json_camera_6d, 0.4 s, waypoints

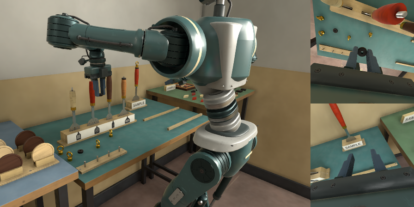R 89 -129 1420, -62 26 74, 72 -17 67, 42. L -245 -47 1025, 0 94 33, 62 -26 74, 23. Base. Camera 502, 4 -95 -30
{"right": {"position": [0.089, -0.129, 1.420], "rotation": [-0.301, -0.950, 0.083, 0.724, -0.171, 0.668], "gripper": 0.042}, "left": {"position": [-0.245, -0.047, 1.025], "rotation": [-0.787, -0.207, 0.582, 0.617, -0.258, 0.743], "gripper": 0.023}, "base": [0.000, 0.000, 0.000]}

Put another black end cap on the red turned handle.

{"right": {"position": [0.089, -0.129, 1.420], "rotation": [-0.301, -0.950, 0.083, 0.724, -0.171, 0.668], "gripper": 0.042}, "left": {"position": [-0.275, -0.127, 1.052], "rotation": [-0.882, -0.159, 0.444, 0.471, -0.319, 0.822], "gripper": 0.000}, "base": [0.000, 0.000, 0.000]}
